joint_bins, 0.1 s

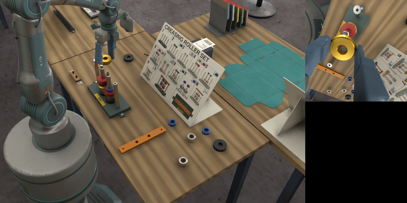R joints -10 2 121 2 59 97, 406 76 226, -5 2 -100, 100 4 -5, 55. Torso joints 158. Base. Camera -264 -873 1111, 49 50 -71, 71 -70 0

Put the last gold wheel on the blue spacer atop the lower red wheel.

137 126 134 129 126 135 132 128 128 128 128
